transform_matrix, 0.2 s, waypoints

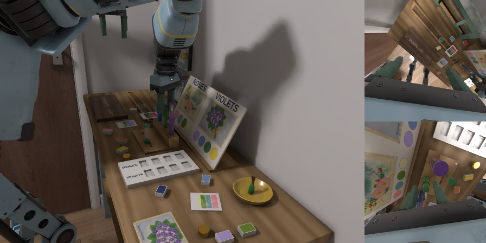R 386 -348 116, 1 0 -100, -100 1 -1, 39. L 499 14 321, 0 0 -100, 0 -100 0, 110. Base. Camera -281 -859 443, 76 50 -41, 57 -82 4
right matrix: -0.006 -1.000 0.005 0.386 -1.000 0.006 -0.003 -0.348 0.003 -0.005 -1.000 0.116; gripper: 0.039
left matrix: 1.000 0.001 -0.001 0.499 0.001 -1.000 0.000 0.014 -0.001 0.000 -1.000 0.321; gripper: 0.110
base: 0.000 0.000 0.000

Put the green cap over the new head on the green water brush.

right matrix: 0.158 -0.987 0.006 0.386 -0.987 -0.158 -0.002 -0.348 0.003 -0.005 -1.000 0.128; gripper: 0.043
left matrix: 1.000 0.001 0.000 0.498 0.001 -1.000 0.000 0.014 0.000 0.000 -1.000 0.321
